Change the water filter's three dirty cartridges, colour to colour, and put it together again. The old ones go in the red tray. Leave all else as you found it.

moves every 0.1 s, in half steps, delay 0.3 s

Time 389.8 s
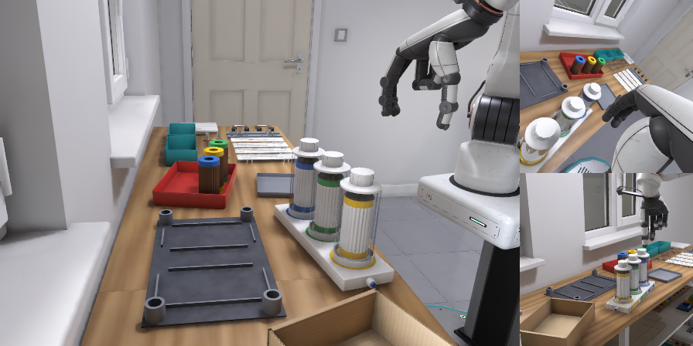C519 R576537453499600500449500586101t522505676i534628678m509628678r486557594l470555585e653462514

done
